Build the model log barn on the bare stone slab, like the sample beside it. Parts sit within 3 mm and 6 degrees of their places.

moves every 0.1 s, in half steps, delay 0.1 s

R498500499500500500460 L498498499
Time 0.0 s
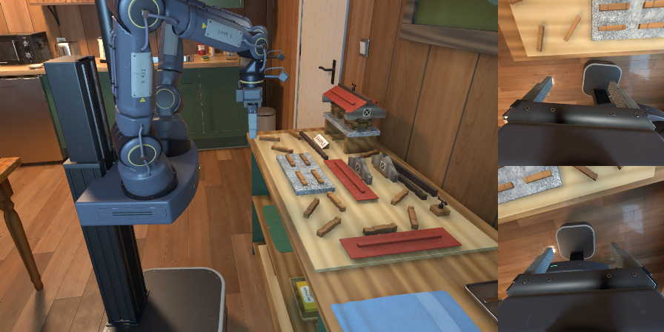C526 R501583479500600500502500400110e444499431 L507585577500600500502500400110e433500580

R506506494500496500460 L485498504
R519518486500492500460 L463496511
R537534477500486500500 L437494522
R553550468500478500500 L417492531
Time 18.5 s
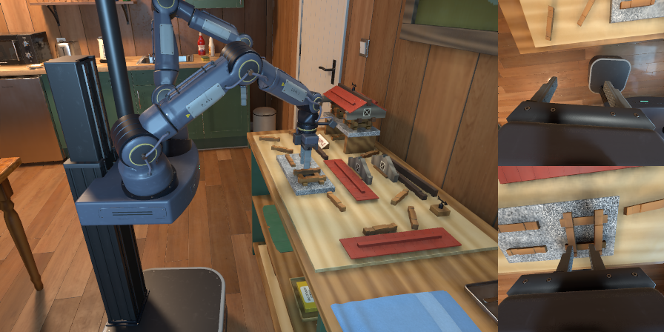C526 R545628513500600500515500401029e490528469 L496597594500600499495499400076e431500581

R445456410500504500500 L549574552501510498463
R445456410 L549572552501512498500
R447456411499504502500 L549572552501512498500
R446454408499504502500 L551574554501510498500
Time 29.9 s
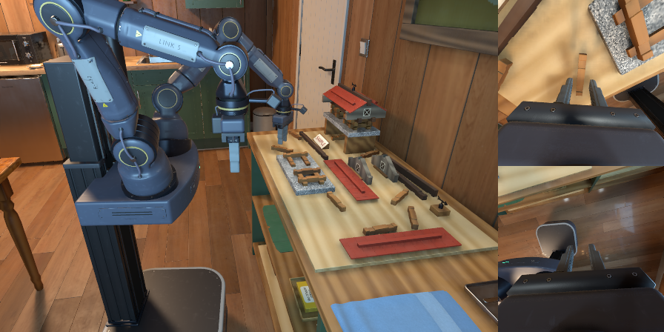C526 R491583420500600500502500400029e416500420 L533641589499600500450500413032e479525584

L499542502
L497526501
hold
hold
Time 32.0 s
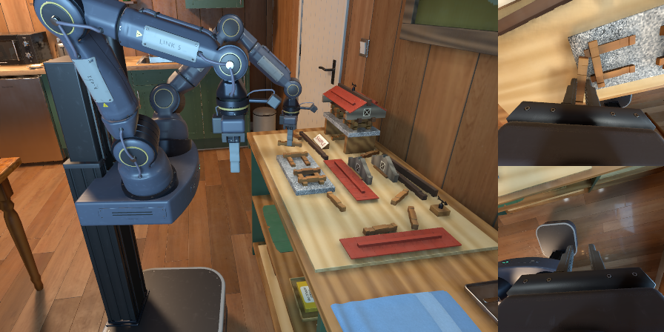C526 R491583420500600500502500400029e416500420 L541631564500600501486501401015e482521567

L522492425500468500500
L519498436500470500500
L515508450500476500500
L510516463498484499500
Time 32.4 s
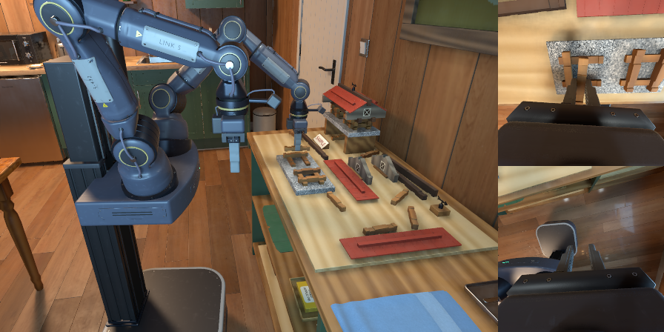C526 R491583420500600500502500400029e416500420 L546630549500600501510501400015e486522557

L506520477498490499500
L502520489
L498518496500498500500
L497514501
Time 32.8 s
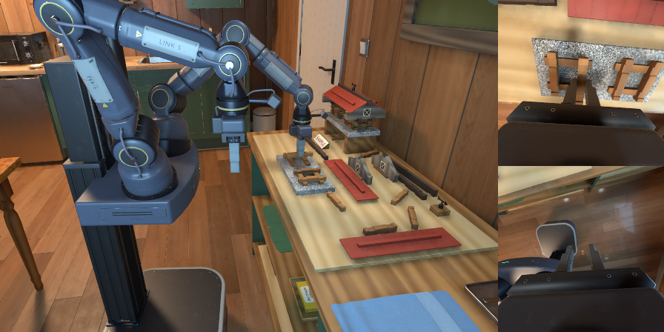C526 R491583420500600500502500400029e416500420 L547635545500600500516500401015e488525555

L499510502
L499508502
hold
L497502501
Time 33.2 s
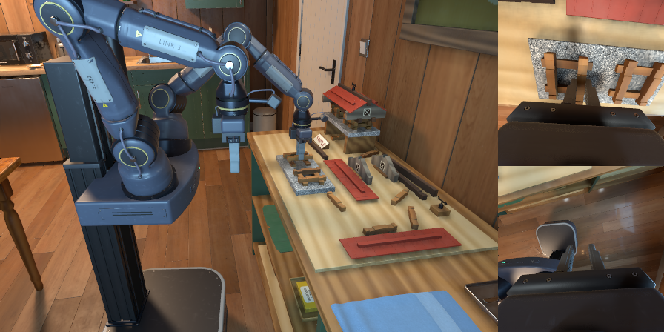C526 R491583420500600500502500400029e416500420 L547637545500600500516500401015e489526554

L497502501
hold
L499500502
hold
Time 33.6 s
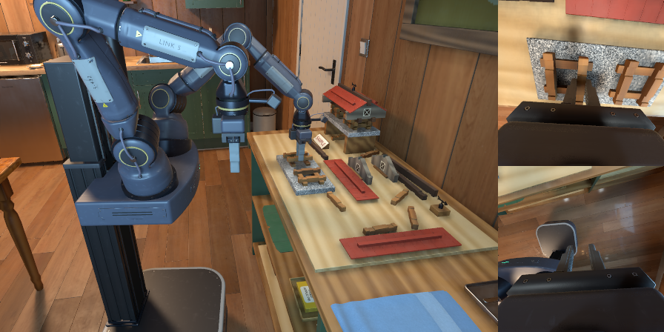C526 R491583420500600500502500400029e416500420 L547638545500600500516500401015e489526554

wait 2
L497506501
L497514501
L499514502
L499510502
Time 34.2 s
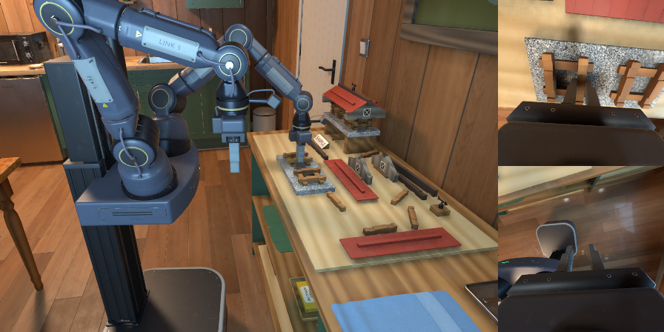C526 R491583420500600500502500400029e416500420 L547640545500600500516500401015e490527554

hold
hold
L497500501500500500514
hold
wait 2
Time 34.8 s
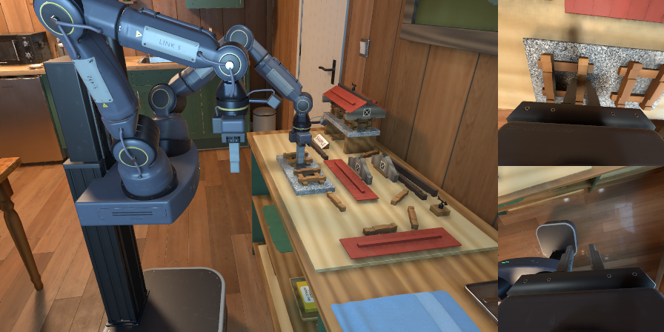C526 R491584420500600500502500400029e416500420 L547640545500600500516500401019e490528554

hold
hold
L499496502
L498478506500502500500
L500462514500506500500
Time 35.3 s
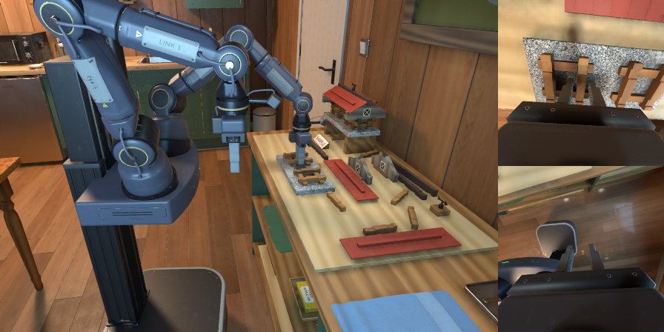C526 R491584420500600500502500400029e416500420 L547639545500600500516500401029e490527555

L500462539500516500497
L502474564500526500500
L505484583500534500500
L506492588500538500500
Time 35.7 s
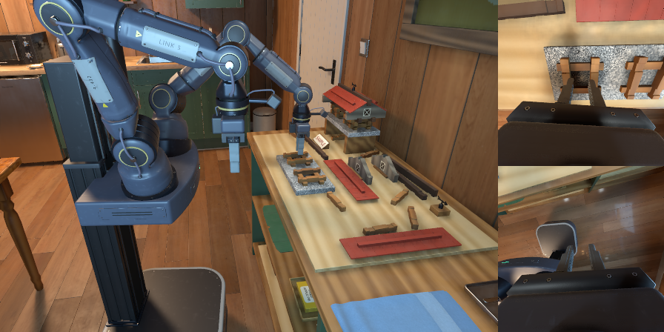C526 R491583420500600500502500400029e416500420 L548633557500600500498500400026e487525563

L506496588500540500500
L505500593500540500500
L504500590500540500500
L505500593501540498500
